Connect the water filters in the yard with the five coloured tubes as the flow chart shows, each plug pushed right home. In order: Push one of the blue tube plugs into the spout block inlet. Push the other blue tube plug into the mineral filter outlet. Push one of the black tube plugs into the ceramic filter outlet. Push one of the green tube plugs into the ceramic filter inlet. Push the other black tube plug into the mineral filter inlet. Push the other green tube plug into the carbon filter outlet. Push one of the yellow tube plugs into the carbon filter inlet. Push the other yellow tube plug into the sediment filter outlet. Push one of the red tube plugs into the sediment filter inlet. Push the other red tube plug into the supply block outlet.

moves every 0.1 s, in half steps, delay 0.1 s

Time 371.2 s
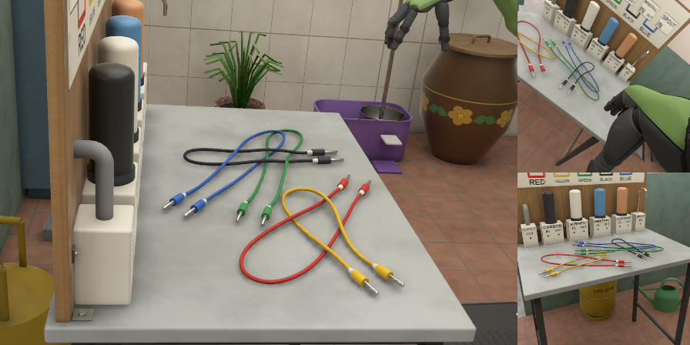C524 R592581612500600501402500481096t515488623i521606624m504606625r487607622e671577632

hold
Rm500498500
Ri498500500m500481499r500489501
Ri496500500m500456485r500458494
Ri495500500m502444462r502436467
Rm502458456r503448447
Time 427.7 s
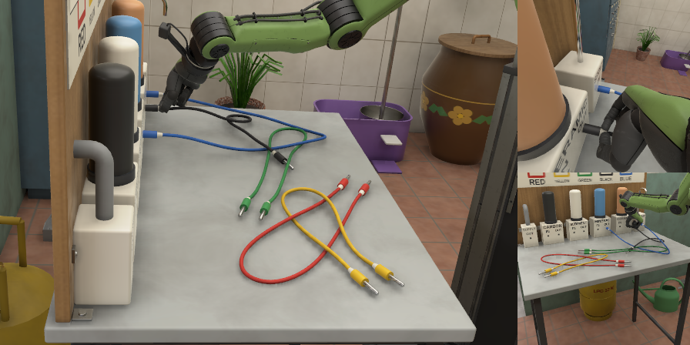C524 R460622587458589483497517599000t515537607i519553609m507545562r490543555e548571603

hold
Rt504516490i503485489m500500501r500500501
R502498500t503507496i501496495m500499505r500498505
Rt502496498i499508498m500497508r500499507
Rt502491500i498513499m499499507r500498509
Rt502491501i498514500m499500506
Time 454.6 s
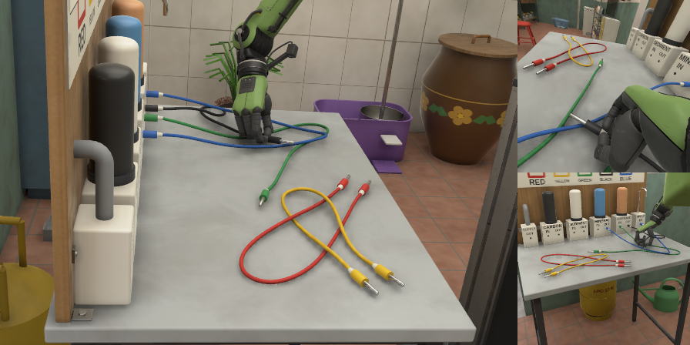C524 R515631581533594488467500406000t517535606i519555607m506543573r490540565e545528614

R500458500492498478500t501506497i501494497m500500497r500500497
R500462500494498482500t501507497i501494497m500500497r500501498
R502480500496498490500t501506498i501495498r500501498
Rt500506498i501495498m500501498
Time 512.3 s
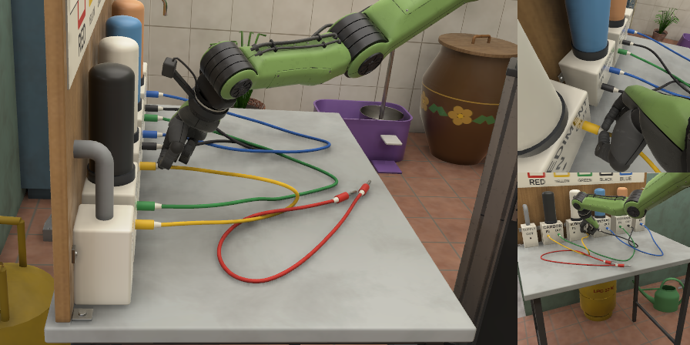C524 R469621516463588469486528595000t518537606i518555610m506544563r490542556e549570553

Rt500500499i500502496m500499507r500499505
Rt500492501i499511498m500499506r500499507
Rt500490501i499512498m500499508r500500507
R502496502t500490503i499510501r500499505
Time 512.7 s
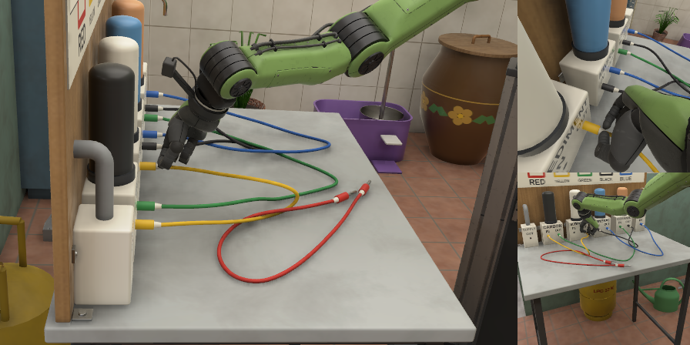C524 R469621516463587469486528595003t517534606i518560607m506544569r490541562e549570552

R507474505503498505500t500495500i500503501m500500505r500499503
R515452510507492509500t500499499
R520460513508484513500
R523482509508474515500
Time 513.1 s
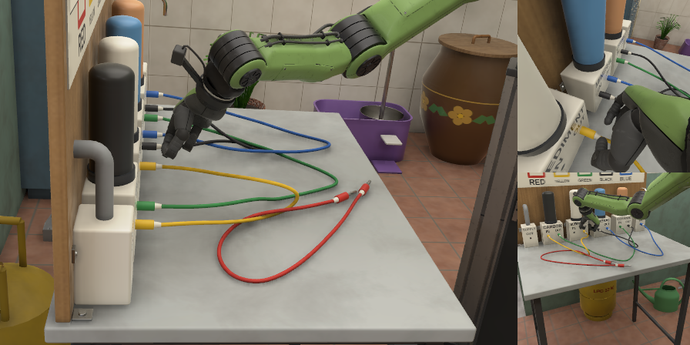C524 R471614517460587470481524595012t518527606i518566608m506543574r490540566e549572557

R524498505506468517500
R524506501506468517500
R526508500504468515500
R527506498504468515500
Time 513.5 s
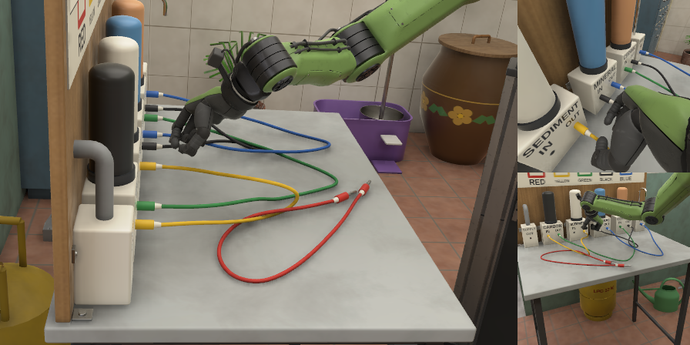C524 R476614518457583465457515589012t518528606i518566608m506543575r490540566e551578570

R529508498504466513500
R528508500504466513500
R526506500502466512500
R527506498502466512500
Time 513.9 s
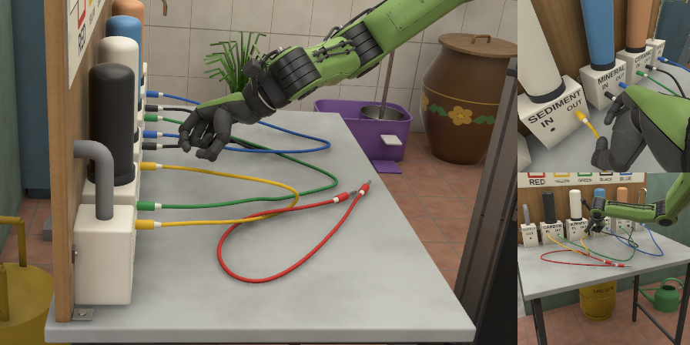C524 R482615518459580457435507576012t518528606i518566608m506543575r490540566e554580583

R525506497500466512500
R523506497500466512500
R520504499501466510500
R516504498501466510500
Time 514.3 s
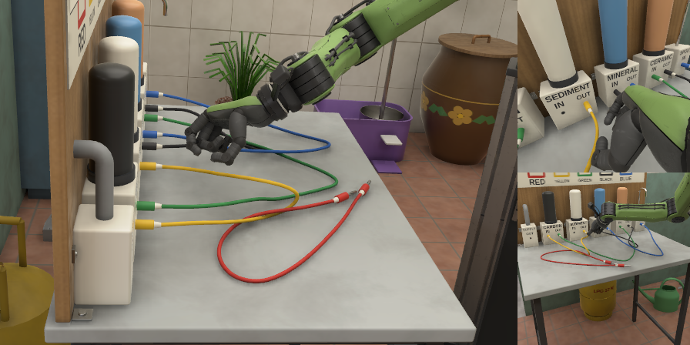C524 R488616517464577448417500556012t518528606i518566608m506543575r490540566e554577595

R514504498501464510500
R512504498501464508500
R508504497501464508500
R506502499499464506500
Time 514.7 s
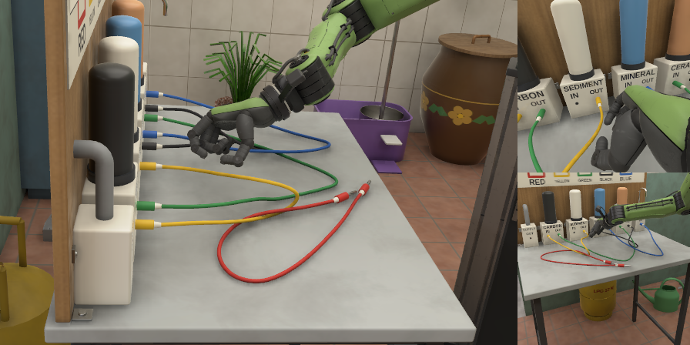C524 R491616517474576440406493532012t518528606i518566608m506543575r490540566e552570605

R506502501499464504500
R508502503501464504500
R508502503502464502500
R505500505502464500500
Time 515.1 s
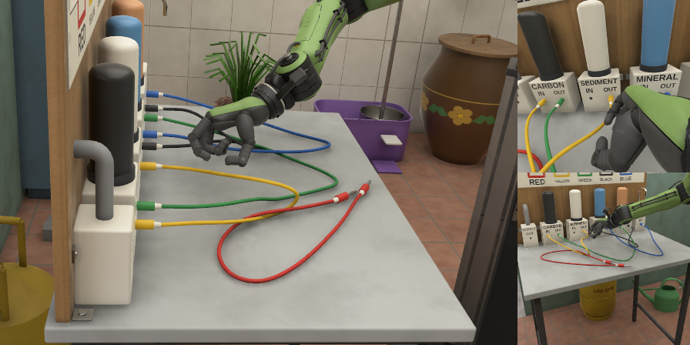C524 R493617516489575435401490505012t518528606i518566608m506543575r490540566e548560611

R505500507502464498500
R505500509502464498500
R505500511504464499500
R506500515504464499500
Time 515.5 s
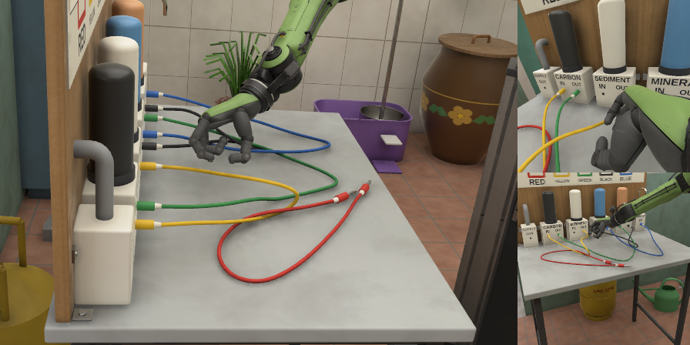C524 R494617518507576436403490478012t518528606i518566608m506543575r490540566e544550612

R506500519505464497500
R505498523503464496500
R504496529503464496500
R505498537502462498500
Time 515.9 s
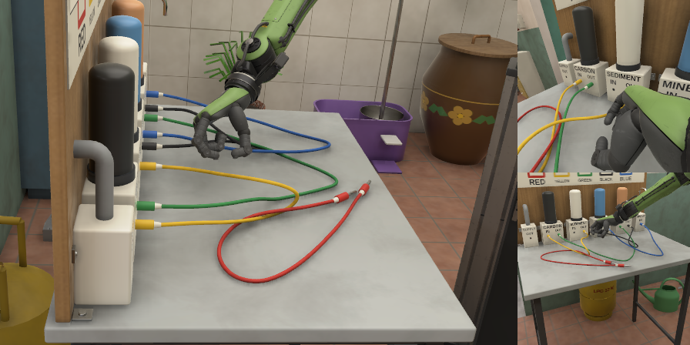C524 R496617523525578442412493453012t518528606i518566608m506543575r490540566e541542611

R506498543500462500500
R505498551498464502500
R506498563497464504500
R506500573495464505500
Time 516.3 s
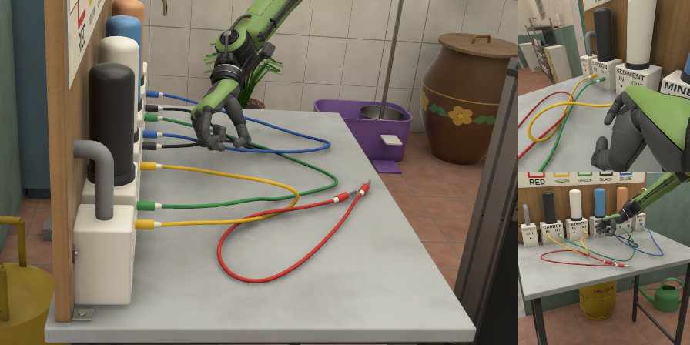C524 R498617533539578451429492430012t518528606i518566608m506543575r490540566e540539611

R507500582493464509500
R510498590492466511500
R509498596494468511500
R511496598496470514500
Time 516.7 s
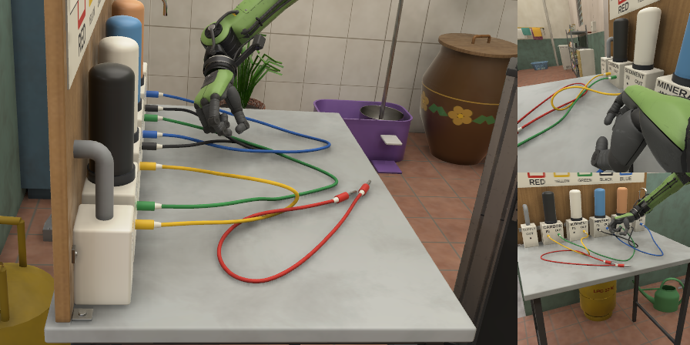C524 R499617552545579458450484415012t518528606i518566608m506543575r490540566e541541613

R509492586498472512500
R507488568501478510500
R505492537
R502496512502496500500
